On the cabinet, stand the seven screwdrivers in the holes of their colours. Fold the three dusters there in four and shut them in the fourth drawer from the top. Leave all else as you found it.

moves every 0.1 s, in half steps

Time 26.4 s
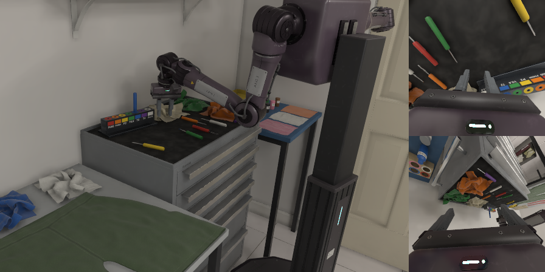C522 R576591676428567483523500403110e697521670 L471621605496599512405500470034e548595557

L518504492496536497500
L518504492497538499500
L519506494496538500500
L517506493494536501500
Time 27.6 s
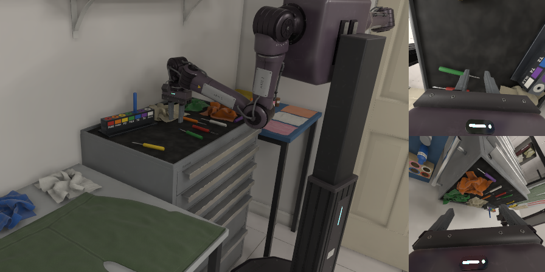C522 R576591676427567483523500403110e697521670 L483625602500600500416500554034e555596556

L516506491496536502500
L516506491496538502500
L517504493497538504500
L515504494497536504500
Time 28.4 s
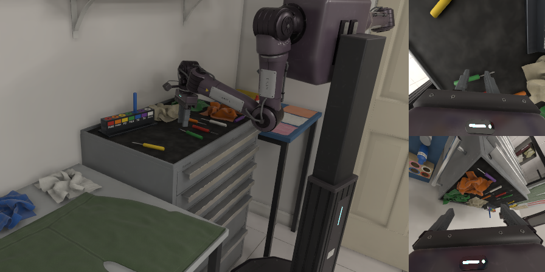C522 R576591676427567483523500403110e697521670 L490627599492600497460500592034e562596551

L515506494497536504500
L515504494498538505500
L514504492498538505500
L514504492500536504500
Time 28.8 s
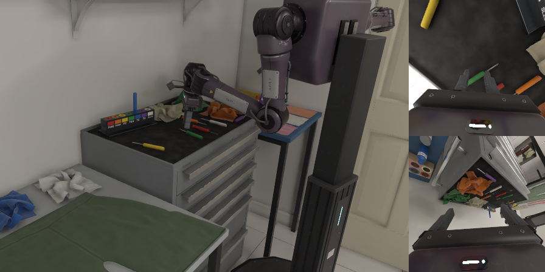C522 R576591676427567483523500403110e697521670 L493628599488599498488500599034e566596548

L515506494500536504500
L515506494501536506500
L515504494501538506500
L515504494502538504500
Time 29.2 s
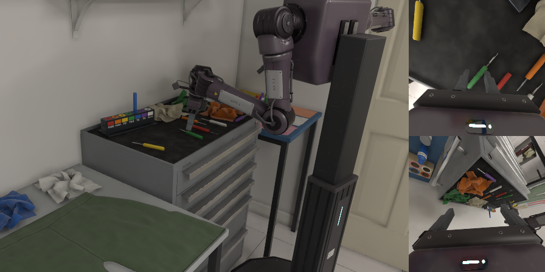C522 R576591676427567483523500403110e697521670 L496629598484599503517500599034e570595544

L515506494502536504500
L517506493503536505500
L518504495503538505500
L516504496503536505500
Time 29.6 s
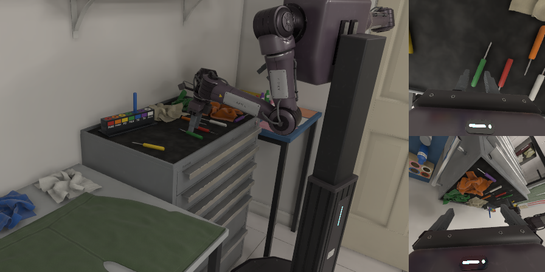C522 R576591676427567483523500403110e696521670 L500631597482598510544499590034e575594541

L516504496503536505500
L515504494502534504500e517494486
L513504495502528504500e516492484
L507502496501518502500e509496488
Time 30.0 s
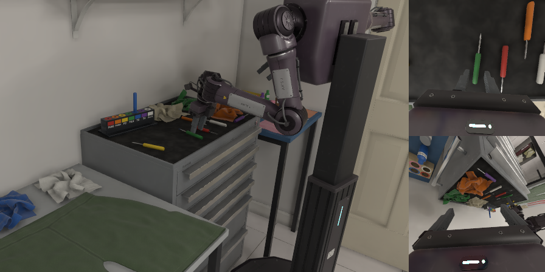C522 R576591676427567483523500403110e696521670 L503632597482597515564500577034e578592537

L503500496500508500500e504498495
L501500497e501500502
Le498500501
hold
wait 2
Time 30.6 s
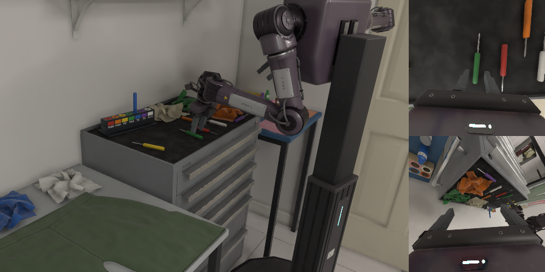C522 R576591677428567483523500403110e696521670 L503632597482597516566500575034e579592536

L500508496
L500516496
L498520496503500501500
L498522496
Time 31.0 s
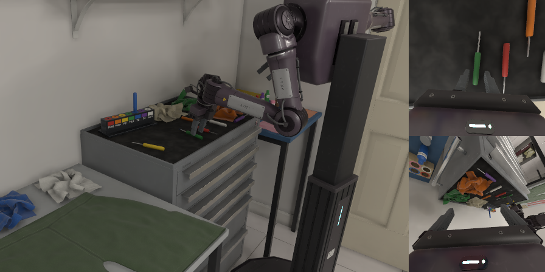C522 R576591676427567483523500403110e696521670 L503635597482597516566500575034e577592532

L500520496
L501514497
L501506497
L501502497
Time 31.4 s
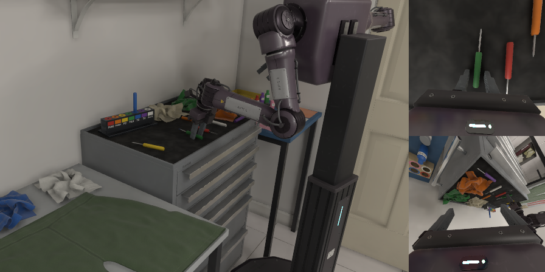C522 R576591676428567483523500403110e696521670 L503638596482597517566500575034e573592527

hold
hold
L501500497500500500465
hold
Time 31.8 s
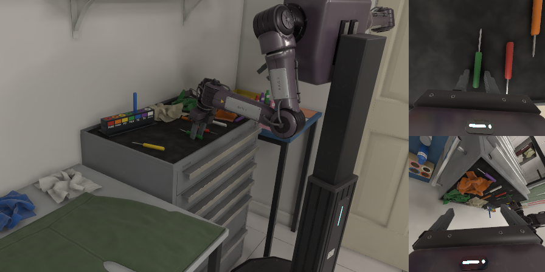C522 R576591676427567483523500403110e696521670 L503638596482597516566500575034e573592527

hold
hold
hold
hold
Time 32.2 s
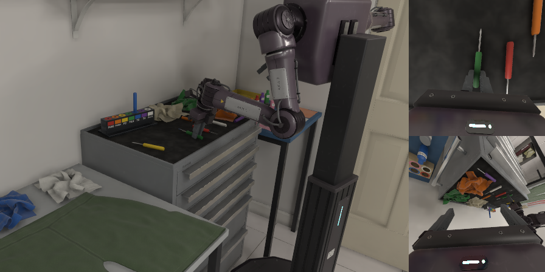C522 R576591676428567483523500403110e696521670 L503638596481597516566500575013e573592527

hold
hold
hold
hold
L498472501499496498500
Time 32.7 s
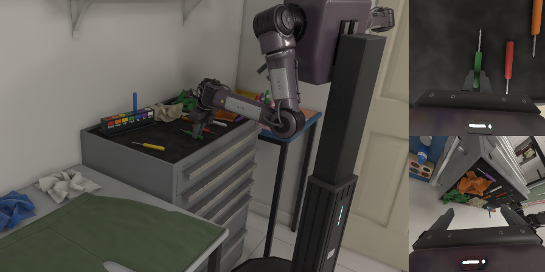C522 R576591676428567483523500403110e696521670 L503637596482597516565500576013e573592527

L496448502499488498500
L497456504498476496500e515504544
L494476506497468495500e485506515
L492490507496464493500e473508508
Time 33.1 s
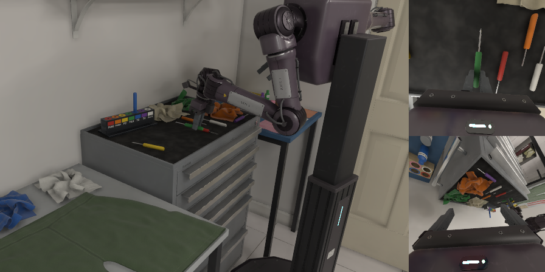C522 R577591677427567483523500403110e696521670 L502629598482598511549499587013e577593537

L492496507496462493500
L492498507496462493500
L492498507498464492500
L493498508499464494500
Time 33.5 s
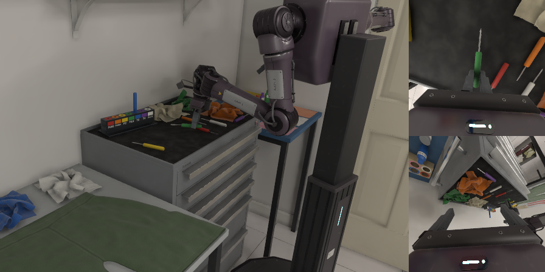C522 R576591676428567483523500403110e696521670 L500629600486599504522499598013e571594540

L493498508499462494500
L490496508501462493500
L490496508501464493500
L491496505501464493500
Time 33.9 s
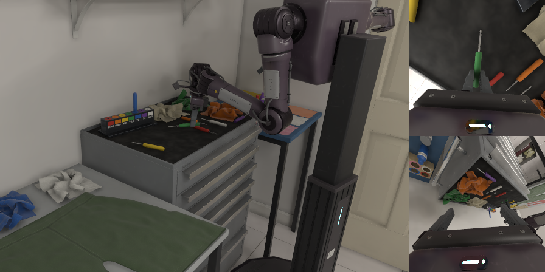C522 R576591676428567483523500403110e696521670 L499629603491600500493499600013e567595544

L489494506501464493500
L489496506502462492500
L490494508502462492500
L490494508502464492500
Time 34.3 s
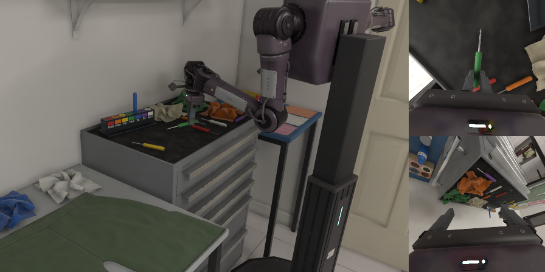C522 R576591676427567483523500403110e696521670 L496627605498600499465500594013e564596549

L488494507503464494500
L487494505503464494500
L487492505503464494500
L487492505504462495500
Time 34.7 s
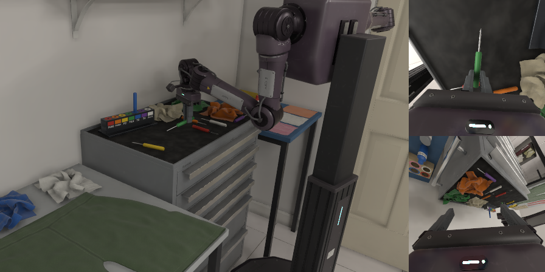C522 R576591676428567483523500403110e697521670 L494626607502600502443500582013e562596553

L484492504504462495500
L484492504506464494500
L485492506507464496500
L485492506507462496500
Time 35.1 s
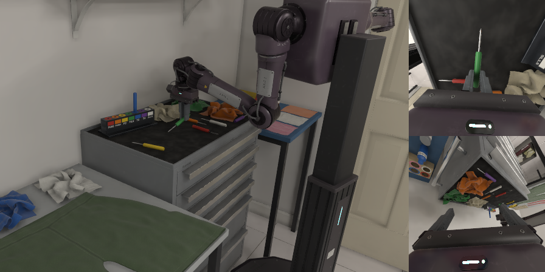C522 R576591676427567483523500403110e697521670 L490625609505600508419499559013e560595557

L483490502507462496500
L481490503507464496500
L480490504507464496500
L480490502507462496500
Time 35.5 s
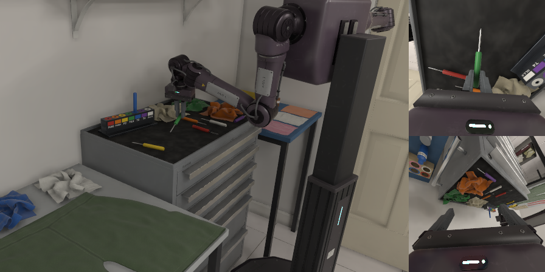C522 R576591676427567483523500403110e697521670 L486623610505599514407500536013e559595559

L480490502506462499500
L479488503507464501500
L478486501509464500500
L478488501509464500500
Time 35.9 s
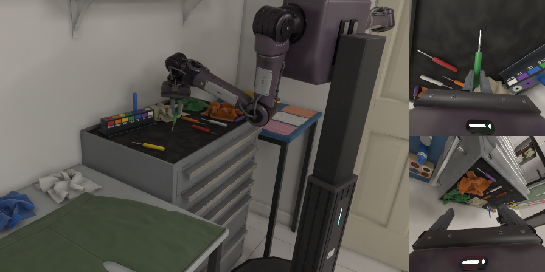C522 R576591676427567483523500403110e697521670 L481620611501598521400500504013e558595560

L476488502507464501500
L475488500507462501500
L474488498507462501500
L474486498508464502500
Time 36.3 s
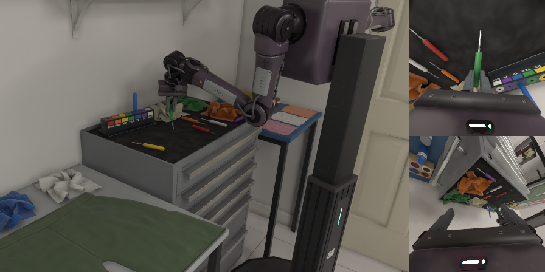C522 R576591676427567483523500403110e697521670 L476618612494597525402500479013e556595560

L474484498508464502500
L474486498508462502500
L473486497506462503500
L472484495506464503500
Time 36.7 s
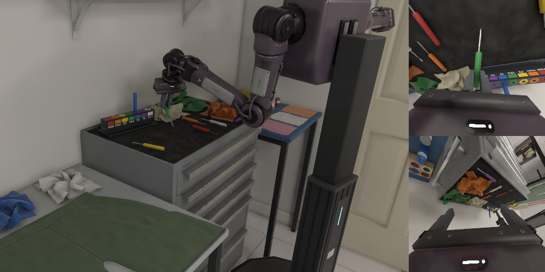C522 R576591676427567483523500403110e697521670 L470615612485595527413500452013e553595558

L469484494507464505500
L470484496508464507500
L472484495509464509500
L472484495511468512500
